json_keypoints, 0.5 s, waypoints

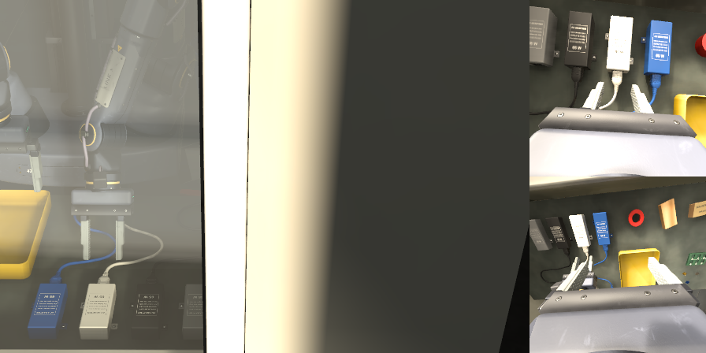R 513 -38 267, 0 0 -100, 0 -100 0, 110. L 445 108 64, 50 0 -86, 0 -100 0, 50. Camera 1757 357 1106, -83 3 -55, 2 100 3
{"right": {"points": [513.1, -37.7, 387.1, 512.9, 27.1, 267.1, 512.8, -102.9, 267.2]}, "left": {"points": [384.8, 108.1, 168.2, 445.1, 73.5, 64.4, 444.9, 143.1, 64.5]}}

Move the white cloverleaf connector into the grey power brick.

{"right": {"points": [513.1, -37.7, 387.1, 513.0, 27.2, 267.0, 512.9, -102.8, 267.1]}, "left": {"points": [408.3, 108.8, 124.6, 468.6, 74.2, 20.8, 468.4, 143.8, 20.8]}}
